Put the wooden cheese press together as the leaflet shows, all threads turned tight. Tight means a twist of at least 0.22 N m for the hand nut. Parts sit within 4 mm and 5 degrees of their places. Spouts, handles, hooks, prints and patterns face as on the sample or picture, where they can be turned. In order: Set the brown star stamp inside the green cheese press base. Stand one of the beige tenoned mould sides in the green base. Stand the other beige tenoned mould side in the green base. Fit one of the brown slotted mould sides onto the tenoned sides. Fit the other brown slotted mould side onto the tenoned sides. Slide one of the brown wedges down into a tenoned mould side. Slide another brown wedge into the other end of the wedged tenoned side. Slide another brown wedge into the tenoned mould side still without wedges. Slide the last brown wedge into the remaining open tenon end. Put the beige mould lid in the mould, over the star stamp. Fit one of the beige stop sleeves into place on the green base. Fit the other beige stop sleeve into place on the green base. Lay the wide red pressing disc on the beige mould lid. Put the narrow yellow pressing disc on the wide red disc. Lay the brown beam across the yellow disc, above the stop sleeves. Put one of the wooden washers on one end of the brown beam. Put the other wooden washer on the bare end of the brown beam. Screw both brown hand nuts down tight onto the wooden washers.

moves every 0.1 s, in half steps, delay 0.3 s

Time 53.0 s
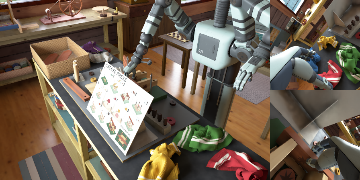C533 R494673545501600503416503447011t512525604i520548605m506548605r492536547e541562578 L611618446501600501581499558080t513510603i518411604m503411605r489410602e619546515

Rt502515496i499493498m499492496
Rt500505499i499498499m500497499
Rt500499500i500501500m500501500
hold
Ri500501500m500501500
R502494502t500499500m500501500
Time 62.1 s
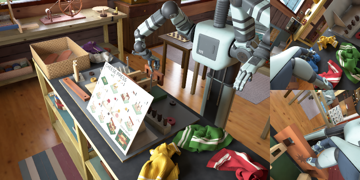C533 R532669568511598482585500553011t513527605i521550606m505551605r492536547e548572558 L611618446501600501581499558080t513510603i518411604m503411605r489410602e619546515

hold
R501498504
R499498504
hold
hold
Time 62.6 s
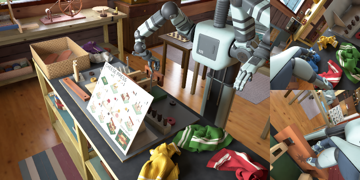C533 R532669568511598482585500553011t513527605i521550606m505551605r492536547e548572558 L612618446501600500581499558080t513510603i518411604m503411605r489410602e619546515

hold
R500502498502502502500
R496508493504502501500
R494510491
R490508494502500500500
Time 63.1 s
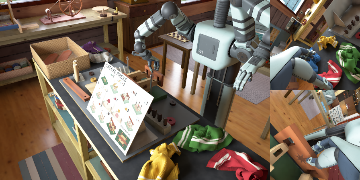C533 R532669569511598483585500553011t513527605i521550606m505551605r492536547e548572558 L611618446501600501581499558080t513510603i518411604m503411605r489410602e619546515

R491504498
R496502499
R500502500
R500506500
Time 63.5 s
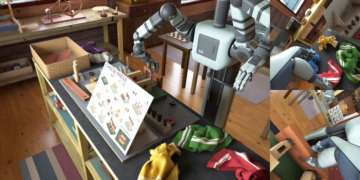C533 R530671567510598485585499552011t513527605i521550606m505551605r492536547e546574558 L611618446501600501581499558080t513510603i518411604m503411605r489410602e619546515

hold
hold
Ri497488495m500492496r500501499
hold
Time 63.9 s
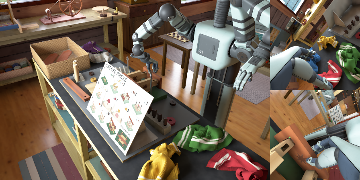C533 R529672566510598485585499552011t513527605i521550606m505551605r492536547e545575558 L612618446501600501581499558080t513510603i518411604m503411605r489410602e619546515

hold
R502498502
R502496502
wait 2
R498498500
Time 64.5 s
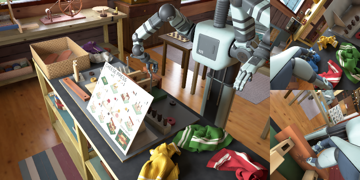C533 R529672566510598485585499552011t513527605i519550606m506551605r492537546e545575558 L611618446501600501581499558080t513510603i518411604m503411605r489410602e619546515

R496498499
R493500497
R491498496
R489496494
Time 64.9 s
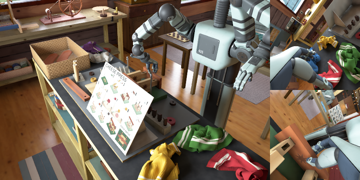C533 R529672566510598485585499552011t513527605i519550606m506551605r492537546e545575559 L612618446501600501581499558080t513510603i518411604m503411605r489410602e619546515

R486496491498502502500
R481498490
R479498486
R479498486
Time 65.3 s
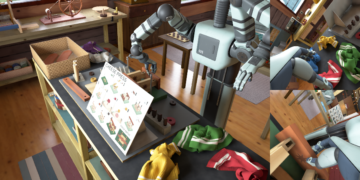C533 R526672564510598485585499552011t513527605i519550606m506551605r492537546e543575560 L611618446501600501581499558080t513510603i518411604m503411605r489410602e619546515

R479496486
R481498490
R488498492
R496498499
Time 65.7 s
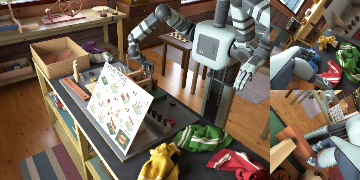C533 R521672561510598484586500552011t513527605i519550606m506551605r492537546e539576563 L611618446501600501581499558080t513510603i518411604m503411605r489410602e619546515

R500498500
hold
Rt502521492m499491496
Rt501516495i499491497m499493498
Rt500505498i500497499m500498499
